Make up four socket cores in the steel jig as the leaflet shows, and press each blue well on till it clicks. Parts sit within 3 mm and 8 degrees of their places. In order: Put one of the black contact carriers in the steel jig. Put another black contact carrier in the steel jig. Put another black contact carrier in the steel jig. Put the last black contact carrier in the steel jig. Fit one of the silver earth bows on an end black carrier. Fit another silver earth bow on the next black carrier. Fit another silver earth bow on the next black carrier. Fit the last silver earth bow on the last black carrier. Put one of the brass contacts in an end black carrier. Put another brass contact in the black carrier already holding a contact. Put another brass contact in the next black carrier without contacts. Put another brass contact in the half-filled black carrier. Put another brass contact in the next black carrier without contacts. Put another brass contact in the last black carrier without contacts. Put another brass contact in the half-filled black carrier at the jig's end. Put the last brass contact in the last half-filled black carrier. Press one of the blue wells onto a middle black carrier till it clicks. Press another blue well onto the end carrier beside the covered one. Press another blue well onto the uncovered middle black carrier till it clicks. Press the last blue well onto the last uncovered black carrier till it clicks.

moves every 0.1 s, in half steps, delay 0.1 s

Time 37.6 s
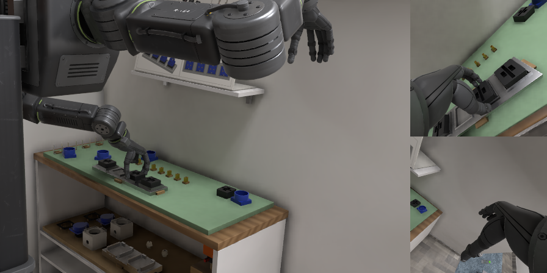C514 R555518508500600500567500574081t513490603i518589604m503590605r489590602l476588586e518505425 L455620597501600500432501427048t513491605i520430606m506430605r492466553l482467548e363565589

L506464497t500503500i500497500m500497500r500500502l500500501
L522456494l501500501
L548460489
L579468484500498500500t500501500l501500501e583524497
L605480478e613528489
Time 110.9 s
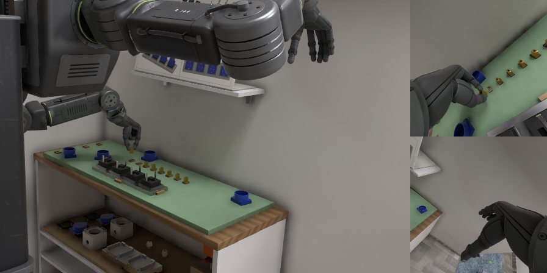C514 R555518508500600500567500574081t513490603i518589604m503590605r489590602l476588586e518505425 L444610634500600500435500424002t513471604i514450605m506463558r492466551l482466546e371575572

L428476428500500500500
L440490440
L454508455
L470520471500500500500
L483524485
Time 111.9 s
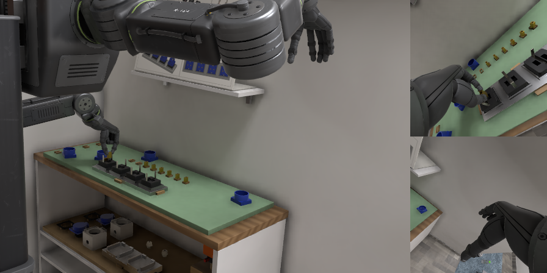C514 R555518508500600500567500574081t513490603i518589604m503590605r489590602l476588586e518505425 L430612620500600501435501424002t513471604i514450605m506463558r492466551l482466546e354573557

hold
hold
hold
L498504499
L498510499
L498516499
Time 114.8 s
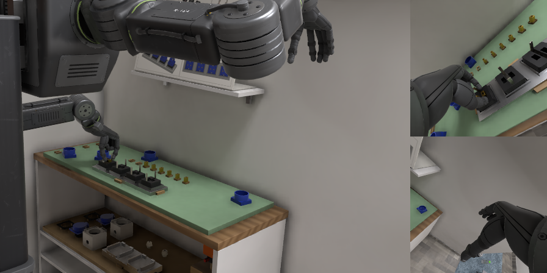C514 R555518508500600500567500574081t513490603i518589604m503590605r489590602l476588586e518505425 L430616620500600501435501424010t513477605i513444605m506463561r492466555l482467550e355573557

L499468502
L509464508l500500501
L526466515
L552478530
L575492542
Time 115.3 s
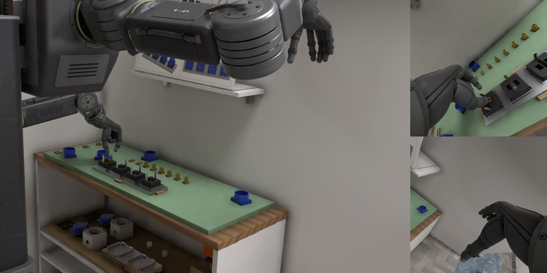C514 R554518508500600500567500574081t513490603i518589604m503590605r489590602l476588586e518505425 L433609621501600501435501424010t513477605i513444605m506463562r492466555l482467550e356573559

L591506551
L596514554
L587520549500500500500
L575522542
L552526530500500500500
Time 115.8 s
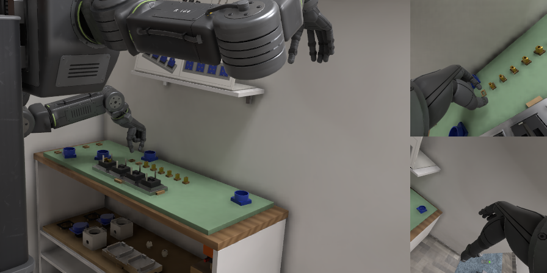C514 R555518508500600500567500574081t513490603i518589604m503590605r489590602l476588586e518505425 L452612632500600500435500424010t513477605i513444605m506463562r492466555l482467550e374576569

L535526520
L517524510
L507516504
hold
L497504501
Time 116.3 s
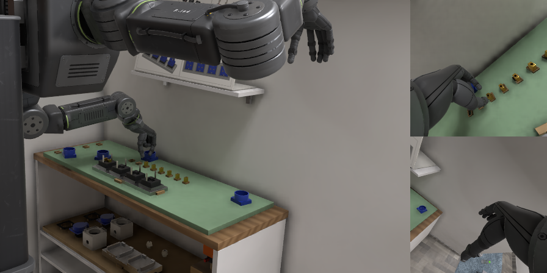C514 R555518508500600500567500574081t513490603i518589604m503590605r489590602l476588586e518505425 L458616635500600500435500424010t513477605i513444605m506463562r492466555l482467550e382576573

hold
hold
hold
L497510498498498499500
L497520498
L497528498
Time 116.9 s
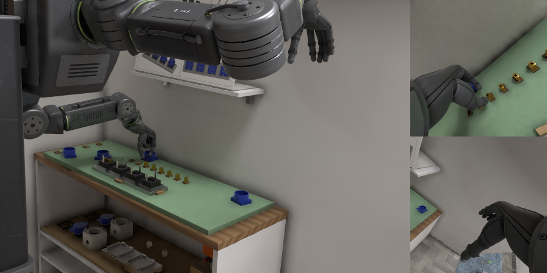C514 R555518508500600500567500574081t513490603i518589604m503590605r489590602l476588586e518505425 L458617635500600500435500424010t513477605i513444605m506463562r492466555l482467550e382576573

L496528500t500497500i500503500
L496522500t500495500i500505500
L497512501t500495500
L498506499t500496499i500504499l500500499
Lt500495499i501505499m500500498r500500498l500500498
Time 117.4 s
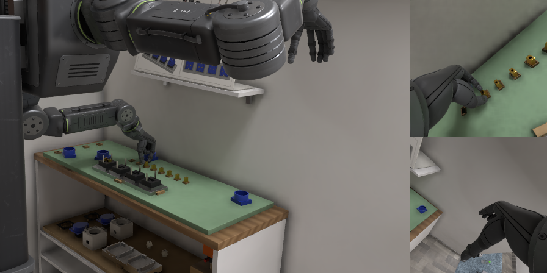C514 R555518508500600500567500574081t513490603i518589604m503590605r489590602l476588586e518505425 L458622635500600499436500423004t513473605i513448605m506463562r492466555l482467550e383576572

Lt500498500i500502500m500500501r499500500l501500500
Lt500496499i500504499m500500499r500500499l501500499
Lm500500498r500500498l500500498
Li501505499l500500498
L497496501m500500498l500500498
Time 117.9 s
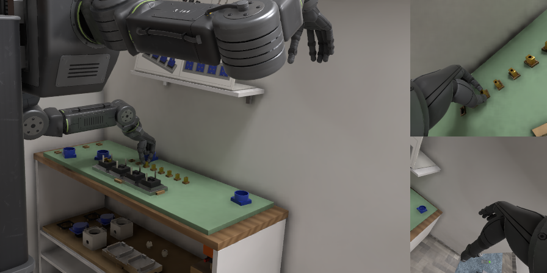C514 R555518508500600500567500574081t513490603i518589604m503590605r489590602l476588586e518505425 L458623635500600500436500423002t513471604i513450605m506463560r492466553l482467548e383576572

L497490501t501496499m500500498r500499499
L497484501r500499499
L497476501t500497499i500503499
L493468496i500502499
L488460488t500498500m500500501r500500501
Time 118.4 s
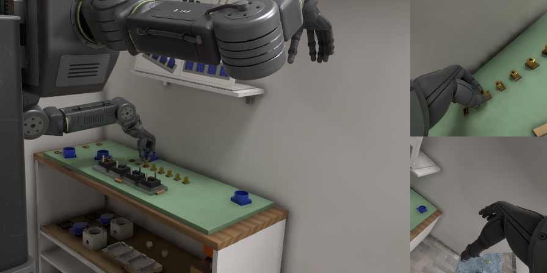C514 R555518508500600500567500574081t513490603i518589604m503590605r489590602l476588586e518505425 L458620635500600500436500423002t513472604i513450606m506463558r492465552l482467547e383576572

L477456473i500501500m500500502l500500501
L463452453t501496499i501503499
L448454435m499500500
L435458421500502500500
L433466417t500498499i500503499
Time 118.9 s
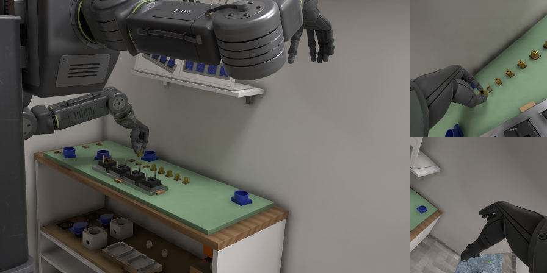C514 R555518508500600500567500574081t513490603i518589604m503590605r489590602l476588586e518505425 L452610627500600500436500423002t513471604i514450605m505463559r492465553l482467548e376577568

L437476422500502500500t500496499i500505499
L448492435r500500499l500500499
L460508449500502500500m500500499
L472520468
L485524482t501496499i501504499
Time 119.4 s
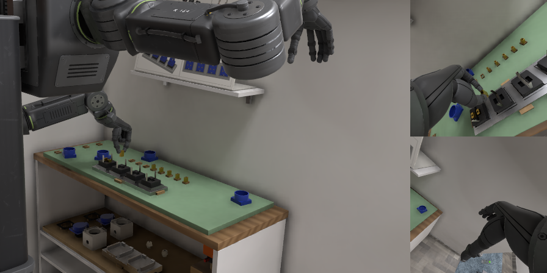C514 R554518508500600500567500574081t513490603i518589604m503590605r489590602l476588586e518505425 L441608612501600501435501424002t513472604i513450606m505463558r492465552l482467547e363576556

L492522493t500497499i500503499
L497516498t500498500i500502499m500500501r500500501
L497510501l501500501
L497508501m500500502
Lr500501501
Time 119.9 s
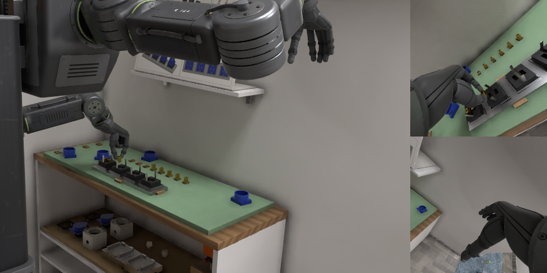C514 R555518508500600500567500574081t513490603i518589604m503590605r489590602l476588586e518505425 L439611611500600500435501424003t513472605i513450605m505463559r492465553l482467547e360575554

Li500501500l500500501
Lm500500501
Lr500500501
Ll500500501
Lt500499499
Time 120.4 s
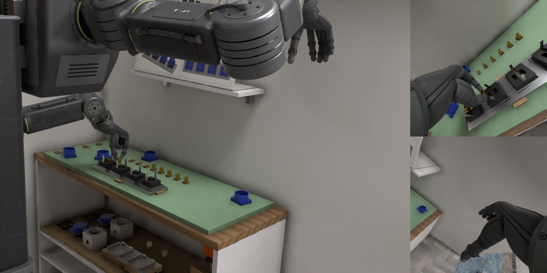C514 R555518508500600500567500574081t513490603i518589604m503590605r489590602l476588586e518505425 L439612611500600500435501424003t513472605i513449606m505463560r492466554l482467548e360575554

Lm500500501
hold
hold
Lt500497500i500504499
Lt501495499i501505498m500500499r500500499l500500499
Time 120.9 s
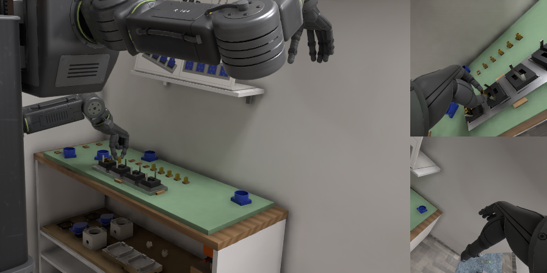C514 R555518508500600500567500574081t513490603i518589604m503590605r489590602l476588586e518505425 L439612611500600500435501424003t513472604i513450606m505463561r492466554l482467549e360575554

Lm500500498r500500498l500500498
Lt500496499i500504499m500500497
Li500503499
Lt500495499i501504499
L498504499t500496499
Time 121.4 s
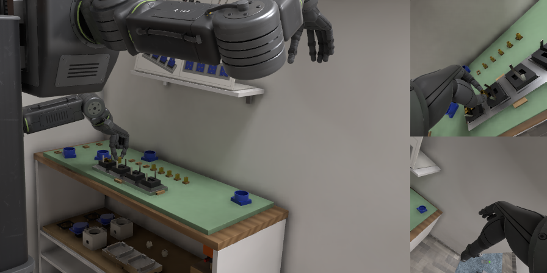C514 R555518508500600500567500574081t513490603i518589604m503590605r489590602l476588586e518505425 L439612611500600500435501424002t513472604i513450605m505463559r492466552l482467547e360575554

L498508499t500497499i500503499
L500514500
L498516499t500498500i500502500m500500501
L497518501501498498500r499500501l500500501
L497518501t501496499i501503499
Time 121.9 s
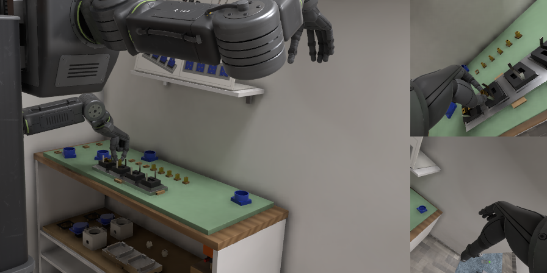C514 R555518508500600500567500574081t513490603i518589604m503590605r489590602l476588586e518505425 L440614611500600500435501424003t513472605i513450606m505463559r492466552l482467547e361575553

L497516501t500497499i500503499
hold
Li500502499
Lt500498500m500500501
Li500502500
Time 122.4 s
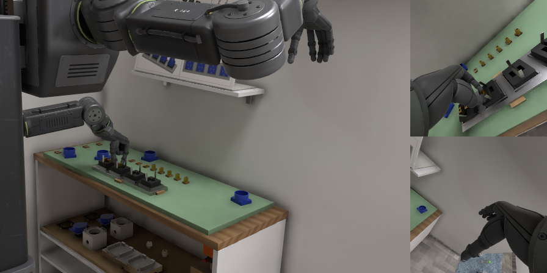C514 R555518508500600500567500574081t513490603i518589604m503590605r489590602l476588586e518505425 L440617611501600501435501424003t513472605i513450605m505463559r491466553l482467548e361575552

hold
Lt501498499r500500501
Li500501499
Lt500500499r500500499
Lt500501500i500499499r500500499
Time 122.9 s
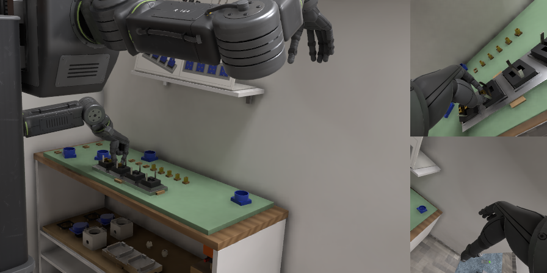C514 R555518508500600500567500574081t513490603i518589604m503590605r489590602l476588586e518505425 L440617611501600501435501424003t513472605i513450606m505463560r491466554l482467548e361575552

Lt500502500i500498500
Lt500502500i500497500
Lt500503500i500497500
Lt500504500i500496500m500500501r500500501l500500501
Lr500500502
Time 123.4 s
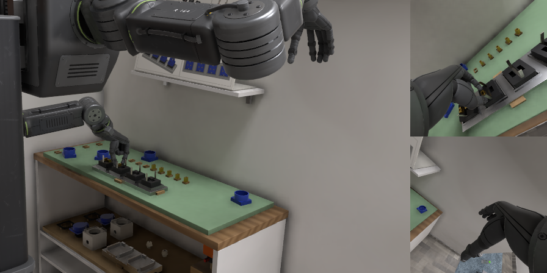C514 R555518508500600500567500574081t513490603i518589604m503590605r489590602l476588586e518505425 L440617611501600501435501424007t513475604i513447605m505463560r491466553l482467548e361575552

L498498499
L498496499i499499500m500500501
L498494499l501500501
L497488501t500499500
L497480501
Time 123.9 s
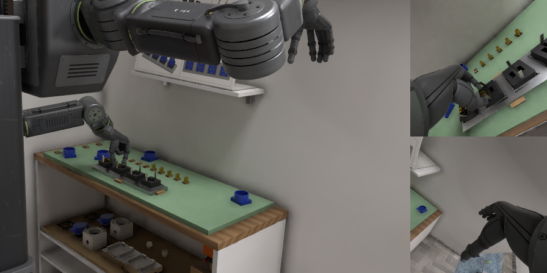C514 R555518508500600500567500574081t513490603i518589604m503590605r489590602l476588586e518505425 L440616611501600501435501424011t513478604i513445605m505463562r491466555l482467550e361575552

L496472500
L501466503
L513464510
L531468523
L554482538
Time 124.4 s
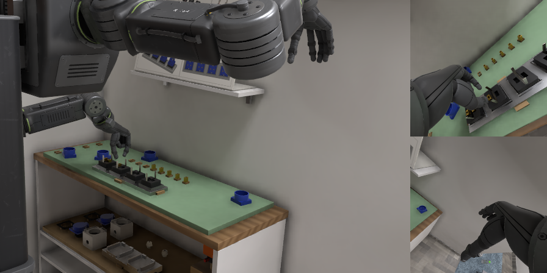C514 R554518508500600500567500574081t513490603i518589604m503590605r489590602l476588586e518505425 L441610612501600501435501424010t513477604i513444605m505463562r491466555l482467550e362576554

L574496552497500501500
L586510559
L589518559e587502562
L578522553e566494566
L561524542e550490557
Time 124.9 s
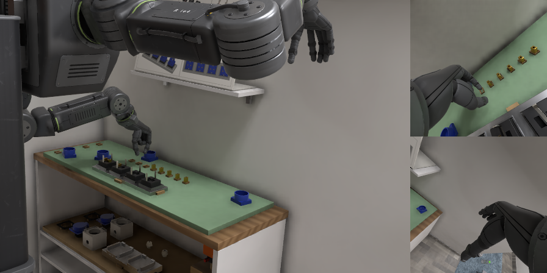C514 R555518508500600500567500574081t513490603i518589604m503590605r489590602l476588586e518505425 L457611623500600499435499424010t513477604i513444605m505463562r491466555l482467550e377578565

L540526530
L524526519
L511520509
L504514505
hold
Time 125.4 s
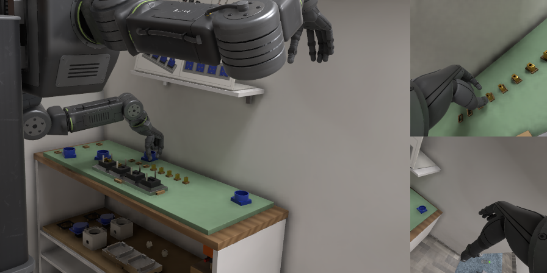C514 R554518508500600500567500574081t513490603i518589604m503590605r489590602l476588586e518505425 L465616628500600499435500424010t513477604i513444605m505463562r491466555l482467550e385576572

hold
hold
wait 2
L497510498502500501500
L497520498
L497528498
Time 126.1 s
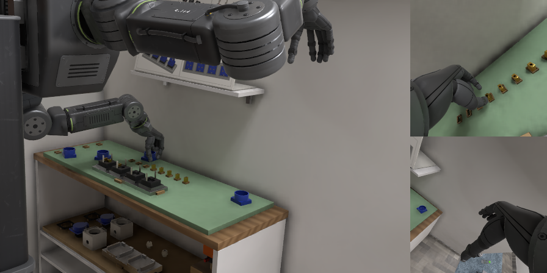C514 R555518508500600500567500574081t513490603i518589604m503590605r489590602l476588586e518505425 L465617628500600500435500424010t513477604i513444605m505463562r491466555l482467550e385576572

L498526499t500497500i500502500
L497520501t500495500i501504500
L497512501
Lt500499500i500501500
Lt500496499i500504499m500501499r500500499l500500499
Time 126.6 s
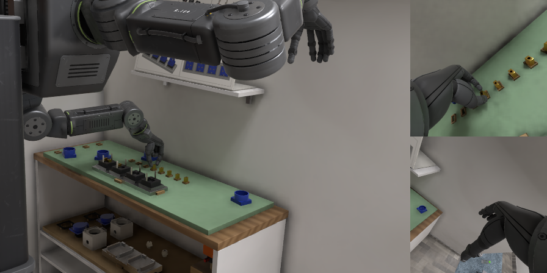C514 R555518508500600500567500574081t513490603i518589604m503590605r489590602l476588586e518505425 L465622628500600500435500424005t513473604i513447605m505463562r491466555l482467550e386576571

Lt500499500i500501500m500501500r500500501l500501500
Lt500498499i500502499r501500500
Lt500497499i500503499m500500499r500500499l500500499
Lt500496499m500500498r500500497
L497496501m500500497l501500498
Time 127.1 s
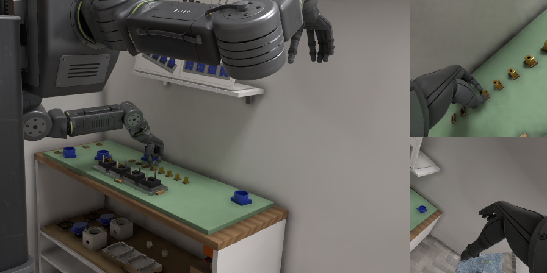C514 R555518508500600500567500574081t513490603i518589604m503590605r489590602l476588586e518505425 L465622628500600500435500424002t513471604i513449605m505464562r492466555l482468550e386576571

L498490499r500500498l501500498
L498482499m500500498r500499498
L498476499m500500498l500499499
L493468496l500499499
L487460490
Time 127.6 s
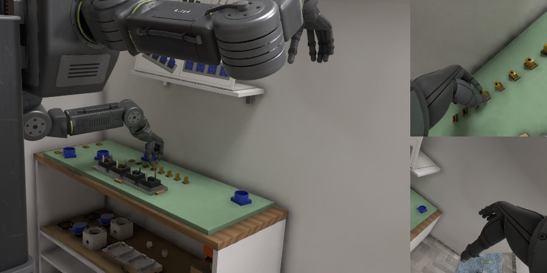C514 R555518508500600500567500574081t513490603i518589604m503590605r489590602l476588586e518505425 L465620628500600500435500424002t513471604i513449605m505464558r492466552l482467547e386576571

L472456477
L454454459
L436456442
L425458431
L421466426500500500500
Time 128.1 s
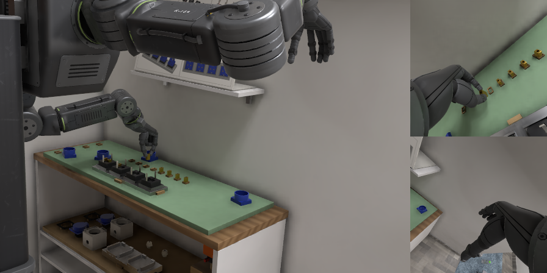C514 R555518508500600500567500574081t513490603i518589604m503590605r489590602l476588586e518505425 L459611622500600501435501424002t513471604i513449605m505464557r492465551l482466546e378577568

L426476429
L436492442
L453508457500502500500
L468520472
L483524485
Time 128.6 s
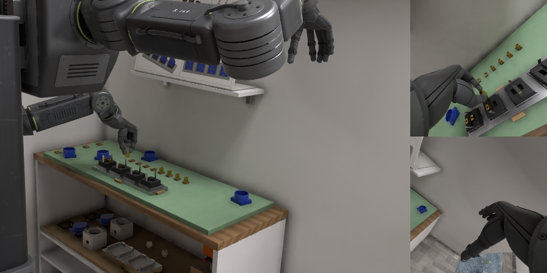C514 R554518508500600500567500574081t513490603i518589604m503590605r489590602l476588586e518505425 L445607609501600501435501424002t513471604i513449605m505464557r492465551l482466546e363576557

L492522493
L497516498
L498512499
L497508501
hold
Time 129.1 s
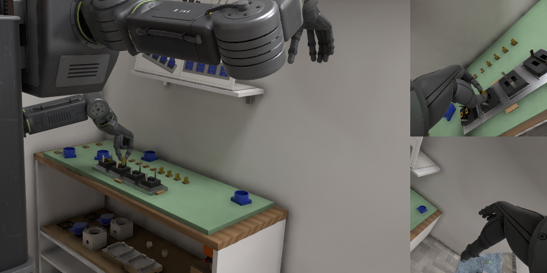C514 R555518508500600500567500574081t513490603i518589604m503590605r489590602l476588586e518505425 L443611607500600501435501424002t513471604i513449605m505464557r492465551l482466546e361575555

hold
hold
L496506500500498500500
L497512501
L498518499
L498518499
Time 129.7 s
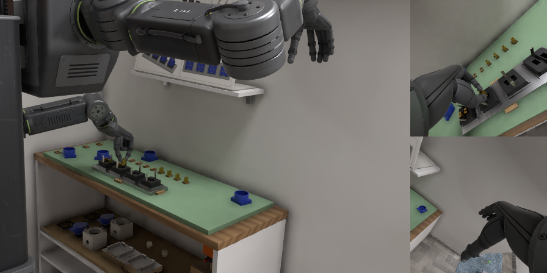C514 R555518508500600500567500574081t513490603i518589604m503590605r489590602l476588586e518505425 L443613607500600501435501424002t513471604i513449605m505464557r492465551l482466546e361575555

L498518499
L496518500
L496514500
hold
hold
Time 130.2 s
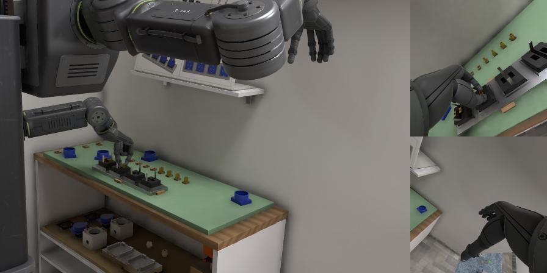C514 R555518508500600500567500574081t513490603i518589604m503590605r489590602l476588586e518505425 L443617607500600501435501424002t513471604i513449605m505464557r492465551l482466546e361576554

hold
Lt500498500i500502500
Lt500499500i500501500
L497498501t500501500i500499500
Lt500501500
Lt500502500i500498500
Lt500502500i500498500
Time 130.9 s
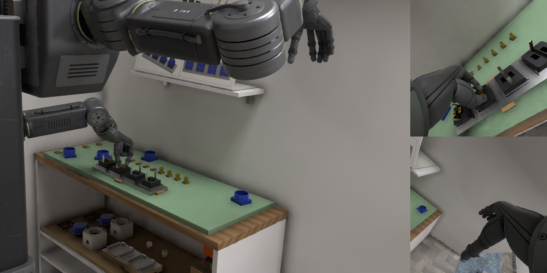C514 R555518508500600500567500574081t513490603i518589604m503590605r489590602l476588586e518505425 L443617607500600501435501424003t513472604i513448605m505464557r492465551l482466546e361576554

Lt500504500i500498500m500500501r500500501l500500501
Lm500500502r500500502
Lt500503500i500499500r500501503
Li499499500m500500502l500500501
Lm500500502r500500502l500500501
L498498499i500499500l500500501
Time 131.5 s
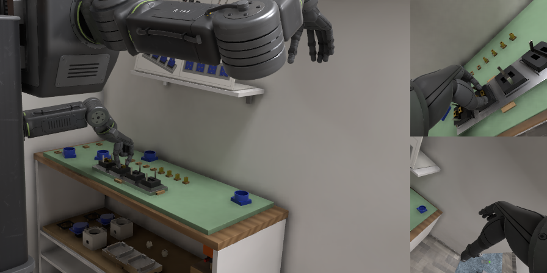C514 R555518508500600500567500574081t513490603i518589604m503590605r489590602l476588586e518505425 L443617607500600501435501424009t513477604i513445605m506464560r492466554l482466548e361576554

L498496499m500500502r500500501l500500501
L498490499l500500501
L497484501
L497474501
L499468502l501501501
L510464506
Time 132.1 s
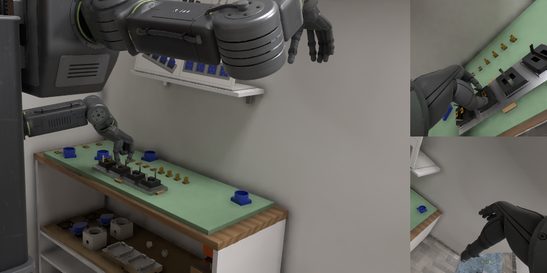C514 R555518508500600500567500574081t513490603i518589604m503590605r489590602l476588586e518505425 L444614607500600501435501424010t513477604i513444605m506464562r492466555l482466549e361576554

L526466515
L553478528
L575492542
L592506549499500502500
L597514552e592500565
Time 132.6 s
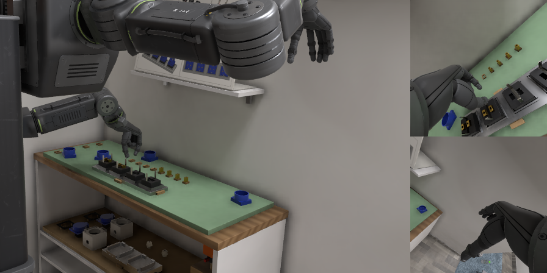C514 R554518508500600500567500574081t513490603i518589604m503590605r489590602l476588586e518505425 L451609611500600501435501424010t513477604i513444605m506464562r492466555l482467550e370577559

L590520548e574492571
L575522542499502497500
L552524530
L536526518e531492527
L517522510e515494518
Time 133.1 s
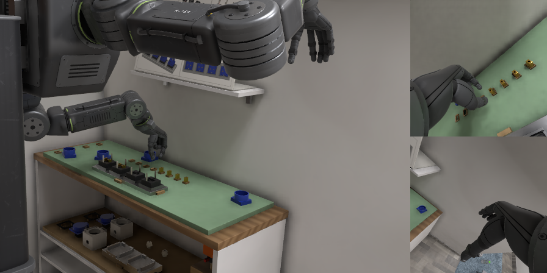C514 R555518508500600500567500574081t513490603i518589604m503590605r489590602l476588586e518505425 L468613620499600500435500424010t513477604i513444605m506464562r492466555l482467550e386576571

L506516506e505496512
L499508502
L497504501500500500500
hold
hold
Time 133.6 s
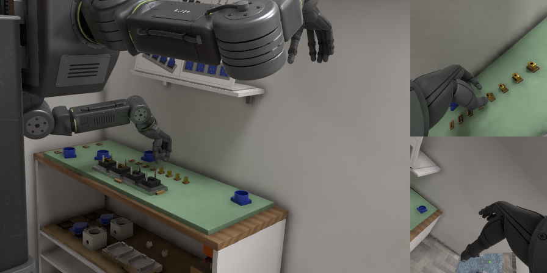C514 R555518508500600500567500574081t513490603i518589604m503590605r489590602l476588586e518505425 L472617622500600500435500424010t513477604i513444605m506464562r492466555l482467550e387576574

hold
L498510499500496500500
L497520498500494500500
L497528498e504500498
L497528498t500497500i500501500e499498506
L497520501t500495500i500503500
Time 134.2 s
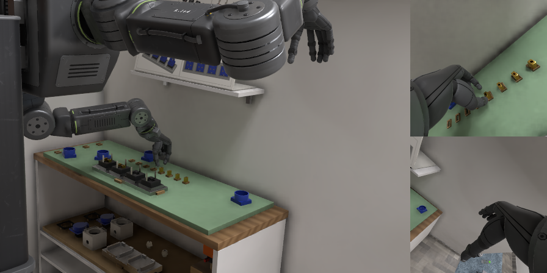C514 R555518508500600500567500574081t513490603i518589604m503590605r489590602l476588586e518505425 L472619622500600500436500423010t513477604i513444605m506464562r492466555l482467550e388576573

L497514501
Li500504500
Lt500500499i500501500
Lt500496499i500503499m500500499r500500499l500500499
Li500503499m500500498r500500498l500500498
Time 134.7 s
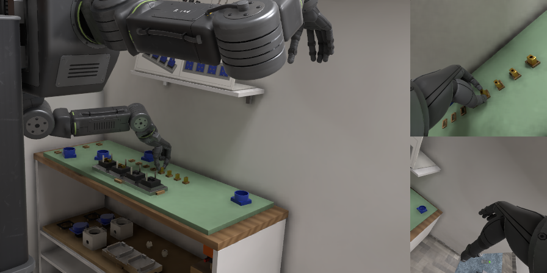C514 R555518508500600500567500574081t513490603i518589604m503590605r489590602l476588586e518505425 L472623622500600500437500423003t513472604i513448605m506464562r492466555l482467550e388576574

Lm500500497
Lr500500498l500500498
L497496501m500500498r500500498
L498490499l500499499
L498482499m500500498r500499499l500499499
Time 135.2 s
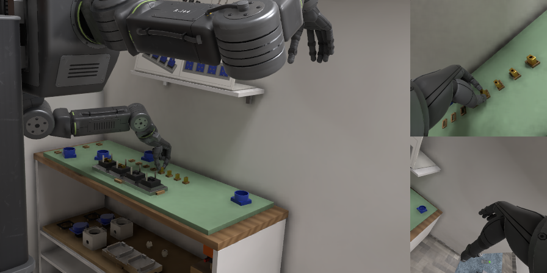C514 R555518508500600500567500574081t513490603i518589604m503590605r489590602l476588586e518505425 L472622622500600500437500423002t513471604i513449605m506464559r492466553l482467547e388576574

L498474499r500499499
L493468496
L487462490
L476456474
L460452454
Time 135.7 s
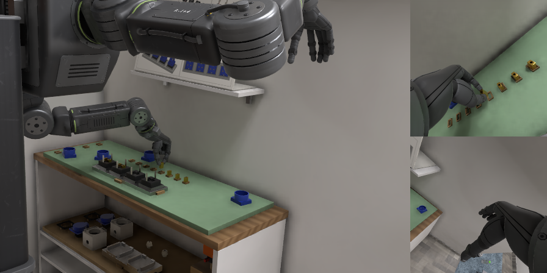C514 R555518508500600500567500574081t513490603i518589604m503590605r489590602l476588586e518505425 L471617621500600500437500423002t513471604i513449605m506464557r492466551l482466546e387576574

L445454436500502500500
L432458421
L430466418500502500500
L435476421500502500500
L446492434500502500500
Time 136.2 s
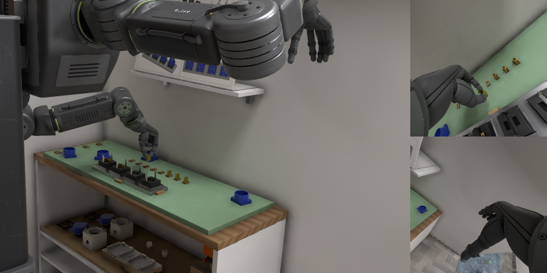C514 R554518508500600500567500574081t513490603i518589604m503590605r489590602l476588586e518505425 L461608609500600501436501423002t513471604i513449605m506464557r492466551l482466546e375577567

L459508451
L471520469e466494483
L484524484
L492522493
L497516498
